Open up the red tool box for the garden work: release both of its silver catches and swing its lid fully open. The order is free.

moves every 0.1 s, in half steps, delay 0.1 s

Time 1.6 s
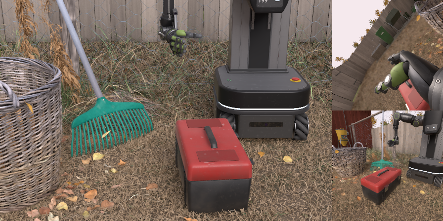C520 R523598698580496440440512421084t516498613i525600610m507602614r489602610l471598591e511525742

hold
R500500492500502504500
R501502480502506508500
R504506458505516516500
R508510434509526525500
R511512414510532535500
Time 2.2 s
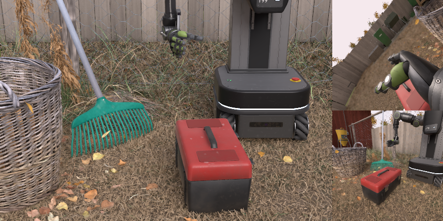C520 R524599690573506432432508428084t516498613i525600610m507602614r489602610l471598591e512523741

R513512407512534539500
R517506411516534541500
R523500419518532539500
R530494432520528537500
R533492440520524535500
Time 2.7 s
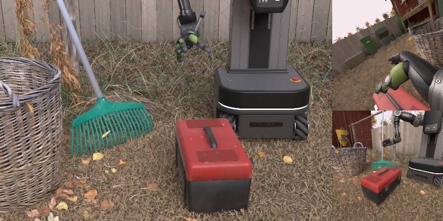C520 R528601667542538418414488450084t516498613i525600610m507602614r489602610l471598591e513520740

R537488448522520535500
R541486454524518535500e514496473
R546484461524514537500
R552484465526512538500
R560484471530508540500
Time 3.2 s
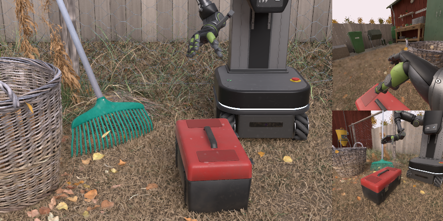C520 R538599657518561423414472458084t516498613i525600610m507602614r489602610l471598591e518518732

R567486476534506540500
R575492484536504540500
R583500493538502540500
R592506509540502538500
R599510526538502536500
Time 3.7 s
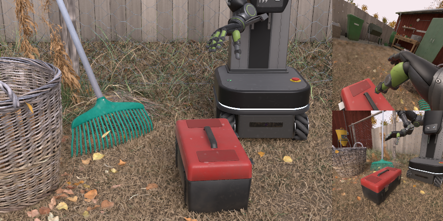C520 R556598655490583445425458449084t516498613i525600610m507602614r489602610l471598591e537513716

R599512548536504532500
R591512563531506524500
R576508566525508517500
R561504560519508511500
R543500547514506507500
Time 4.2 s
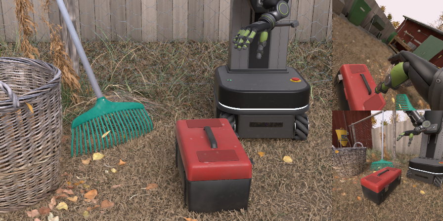C520 R577601670470590469431457442084t516498613i525600610m507602614r489602610l471598591e556515706

R530498534508504504500e530500496
R517500521504504502500e526494499
R509500511e522490503
Re512492503
R500498500
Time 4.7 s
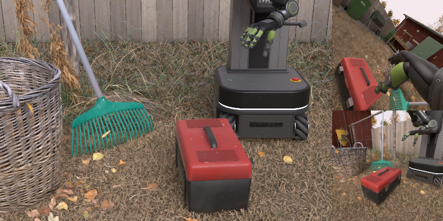C520 R582601675467591473430458442084t516498613i525600610m507602614r489602610l471598591e562514706

hold
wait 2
R500502500
R500508500e500508500
R500518500e500518502
R502526500e500528502
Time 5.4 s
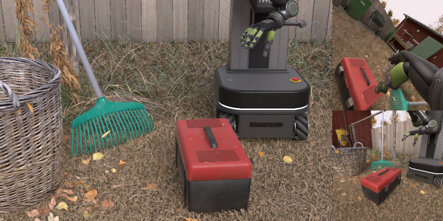C520 R582602675468591473430458442084t516498613i525600610m507602614r489602610l471598591e562516706

R502534500e500536502
R500542500e500544500
R500552502e502550498
R500560502e504556494
R502554500e502552496
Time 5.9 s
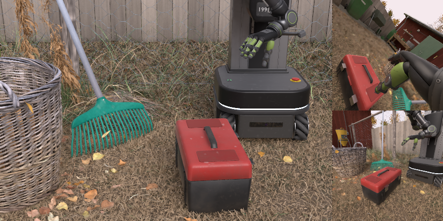C520 R582613675468591473430458442084t516498613i525600610m507602614r489602610l471598591e563528705

R500548500e500548498
R500542500e498542502
R500546500e500546500
R502542500e500544500
R502540500e500542500
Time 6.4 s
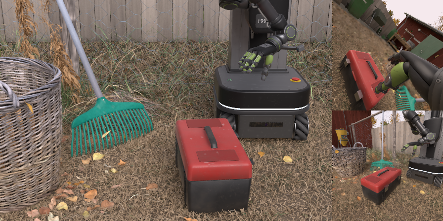C520 R582627675468591473430458442084t516498613i525600610m507602614r489602610l471598591e563539705

R500538500e498540502
R500542500e498544502
R500546502e500546500
R500548502e500548498
R500544500e500544500
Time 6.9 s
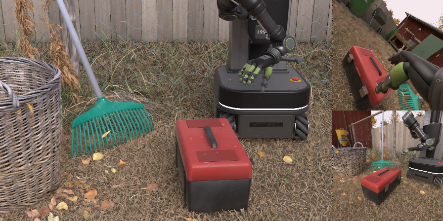C520 R582637675468591473430458442084t516498613i525600610m507602614r489602610l471598591e563551705

R500544500e500544500
R502542500e500544502
R502544500e500546500
R500544500e500546500
R500544500e498544500
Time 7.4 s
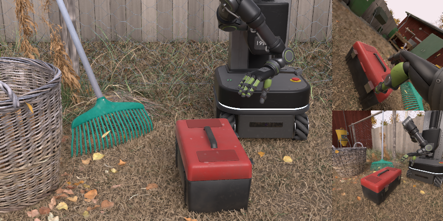C520 R582650675467591473430458442084t516498613i525600610m507602614r489602610l471598591e563562705

R500544500e500544500
R500544500e500544500
R500542500e500544500
R500540500e498542500
R500538502e498540502
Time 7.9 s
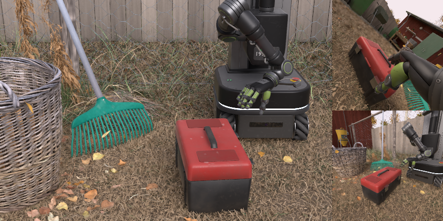C520 R582660675467591473430458442084t516498613i525600610m507602614r489602610l471598591e563573705

R502538502e498540502
R502534500e496538504
R500526500e496530504
R500516500e496518504
R500506500
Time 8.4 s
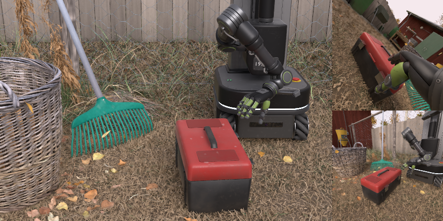C520 R582668675468591473430458442084t516498613i525600610m507602614r489602610l471598591e562581706

hold
hold
hold
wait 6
R496508502
R492516504
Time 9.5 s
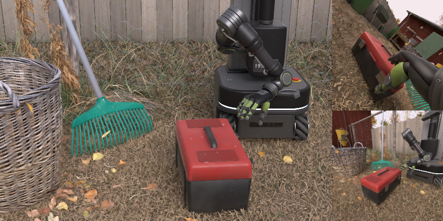C520 R582669675468591473430458442084t516498613i525600610m507602614r489602610l471598591e562582706

R490528501
R494536500
R494546500
R496548500
R494546500
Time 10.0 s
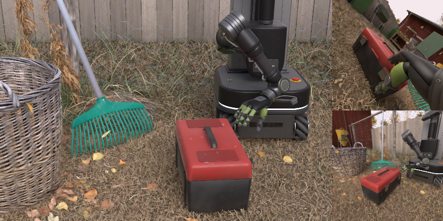C520 R579679675467591473430458442084t516498613i525600610m507602614r489602610l471598591e565588703

R494542500
R496536502
R500530502
R506522500502500498500
R512516503506500496500m500496501
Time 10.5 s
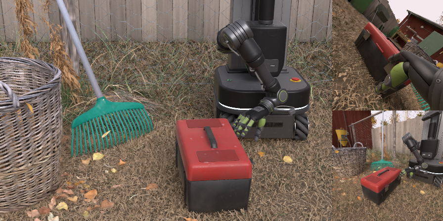C520 R579686675466590472431456443084t516498613i525600610m506608612r488604609l471598591e568594701

R518510501508500492500m500493502
R522508501509498488500m501491503r500497501
R522508503509500486500m501490503r500497501
R522512503511500487500m501490503
R518518503511500489500r500498501
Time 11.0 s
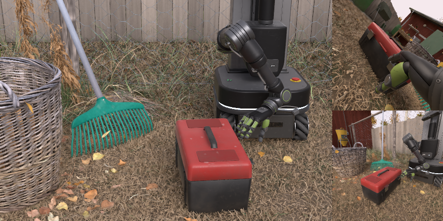C520 R584687676471593476429463441084t516498613i525600610m508603614r489601610l471598591e568594700

R516522503509500490500
R514528501507500490500m499501500r499499500
R510532501507500490500m499504499r499501500
R504532500507500490500r498503499
R502528502507500490500m500503499
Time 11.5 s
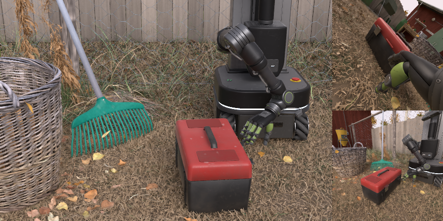C520 R588694676478596482427471438084t516498613i525600610m507600615r490599611l471598591e569598699

R502526502506500492500r498503499
R502524500506500492500
R508512494r498495502
R515498489r499491504
R515478475r501489505
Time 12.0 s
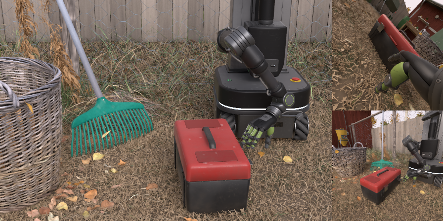C520 R590696676479596484426474438084t516498613i525600610m507602614r486610606l471598591e569599699

R508458458500498496500r502488505
R498442438496500502500r501500500
R490440423494500506500
R485448411494500508500r501503499
R483460405494500508500
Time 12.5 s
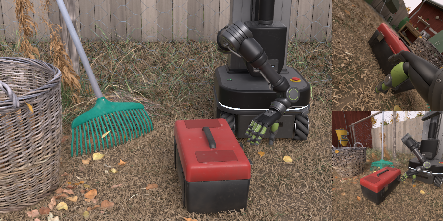C520 R589684659477596482426471439084t516498613i525600610m507602614r488601610l471598591e566593701

R484474401492500508500
R486482397492500508500
R488492397491500510500
R488498399491498510500
R489504405492498508500
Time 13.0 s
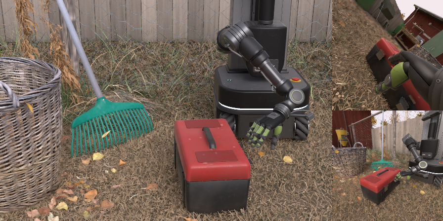C520 R586680633470593477429462441084t516498613i525600610m507602614r489602610l471598591e570598699

R491506415494498506500
R493508442496500504500
R496508464496500504500
R499506484
R500504494
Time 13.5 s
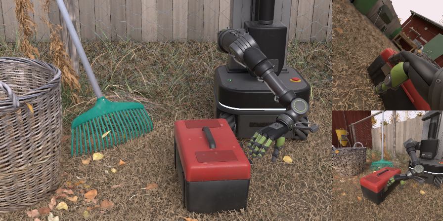C520 R584681620467591474430458442084t516498613i525600610m507602614r489602610l471598591e575608698

hold
hold
hold
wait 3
R500496502
hold
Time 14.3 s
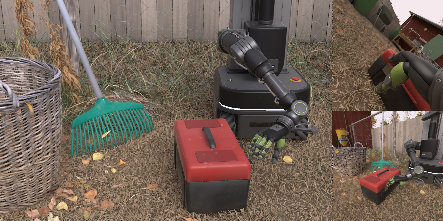C520 R584681619467591473430458442084t516498613i525600610m507602614r489602610l471598591e575608698

hold
hold
R494506498
R488516495
R490526497
R496530500
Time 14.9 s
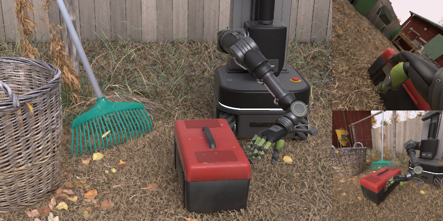C520 R582684619467591473430458442084t516498613i525600610m507602614r489602610l471598591e575610698

R506522502500500498500
R514516503504500496500
R520510503506498492500m500495502
R524508503509498490500m501493502
R520508503509500488500m500493502
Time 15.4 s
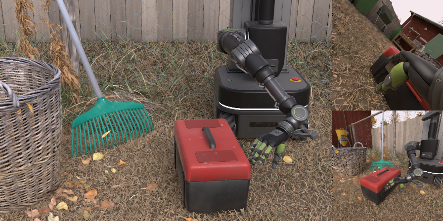C520 R585686619469591474430459441084t516498613i525600610m506606613r489602610l471598591e577612698

R522510503509500488500m500494502
R520516505509500490500m499495501
R518520503507500490500
R514524501507500490500m499500500
R510530501506500492500m500503499r499500500
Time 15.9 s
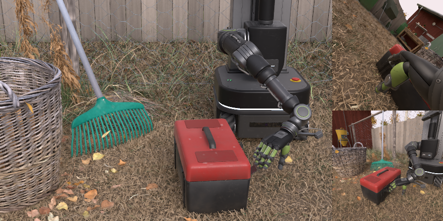C520 R590691620477595481427470439084t516498613i525600610m506599615r490602610l471598591e578615699

R506532500506500492500
R502530500506500492500
R502522500504500492500m500501500
R504522502504500492500
R512512507504500492500r499496502
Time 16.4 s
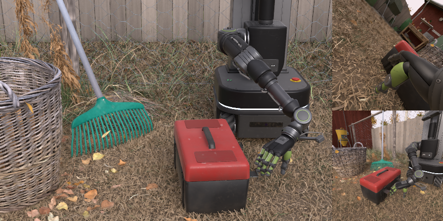C520 R592695620480597484426474438084t516498613i525600610m506602614r488607608l471598591e580619699

R515500511r499494503
R509474515500500498500r499491504
R497448518494500506500r500491504
R477426521487500513500r501499500
R462422528485500519500
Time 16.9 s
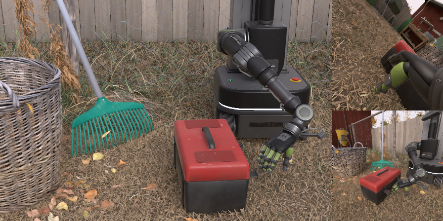C520 R593689623478596482426472439084t516498613i525600610m506602614r488600611l471598591e576610698

R450430533481500523500
R446444535479500525500
R440462537478500527500
R434476536478502527500
R430494534478502529500
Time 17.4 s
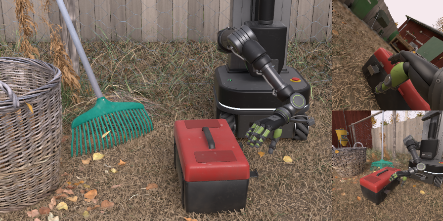C520 R579675631460585466435448445084t516498613i525600610m506602614r489598611l471598591e571597700

R430506530478500529500
R440518525481500525500
R453522521483500519500
R467518516489500513500
R477510509493500510500
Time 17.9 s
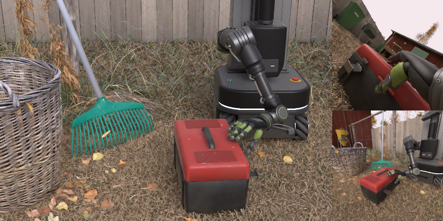C520 R563678637444568453448426456084t516498613i525600610m506602614r489598611l471598591e571601699

hold
R496500502
hold
R500498500
hold
R494500498500502500500
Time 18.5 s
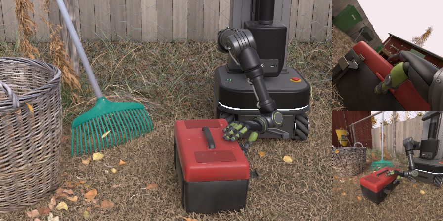C520 R562678638442566452450425457084t516498613i525600610m506602614r489598611l471598591e571602699

R484500497
R478500497
R480496497
R488490499498502500500
R496482500498502502500
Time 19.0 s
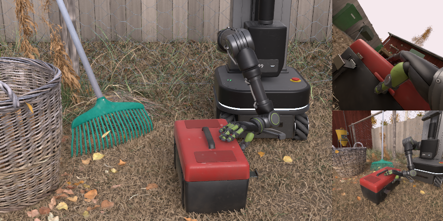C520 R558678637442566452449425458084t517496613i525600610m506602614r489598611l471598591e570601699

R498470502498502504500
R500458502496502506500t499504501
R498448502494504508500
R498444502495506510500t498506501
R496446502499508512500t498507501
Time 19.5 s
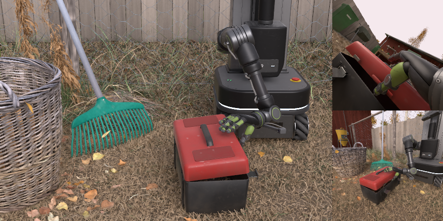C520 R557668638437561452452421462084t517495613i525600610m506602614r489598611l471598591e570596700

R496456498503508510500t498507501
R496470496506504508500t498506501
R498484498
R500494500502500502500t499505501
hold
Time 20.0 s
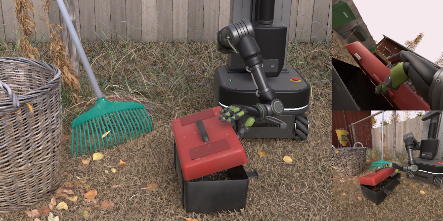C520 R557662637432559456455419462084t515498613i525600610m506602614r489598611l471598591e570592701

hold
R500490500504502504500t500503501i500498501m500497500r500499500l500498501
R498480500510506507500t501501500i500496501m500495500r500497500l501497502
R492468498514510507500t501500500m500495500r500498500
R484458497516512505500m500495500r500501499
R476450495514514503500r500503498l500498501
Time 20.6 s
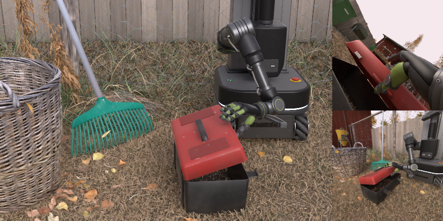C520 R555658637428559464456420458084t517496613i525596611m506597614r489592613l471595592e570589702

R468448494514516501500r500503498
R458448494514518497500r500503498
R450450495513518491500r500503498
R444454495509516486500t499504501i500504499r500503498l500499501
R440458497509516482500t499515502i500499500m500497500r500502498l500498501
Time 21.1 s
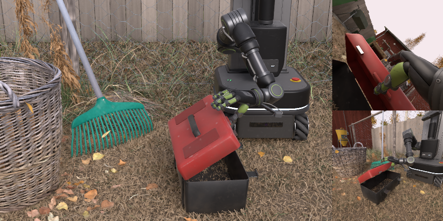C520 R544645636427566483445428456084t517496613i525597610m506595614r489591613l471593593e562581707

R438462496509514478500t500532501i499490502m500492500r500502498
R436466496507510476500t502547495i499481503m500488500r500502498
R432474498503504476500t503543492i499483503m500490500
R428482502499500476500t499483499i501505500m500508500r500505498l500503499
R428492502495496480500t498469499i501510498m501508499r500504499
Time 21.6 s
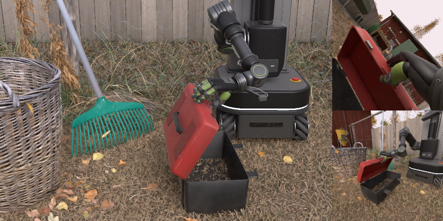C520 R529638635439579491431441458039t518533613i524587613m506589615r489592612l472590595e549575714

R428498498493496486500t498466499i501509498m501507500
R434502494488498491500t500488499i501505499m500504500
R438506492486502493500t501500500m500501500e463512510
R442510493486506495500t500504501i500499501m500499500e472518502
R444512493486510497500t500503500i500497501m500497500e480520497
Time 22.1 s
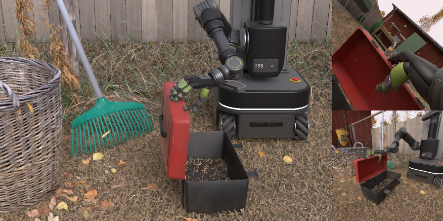C520 R511638634448584483425446463078t516504613i526598610m506599614r489595611l471593593e538576719

R450512493486512499500i499495501
R450514493488512499500i498494502m500495501
R452516493490512497500
R454516495494510498500i498495501m500495500
R458516496494510500500i498495501
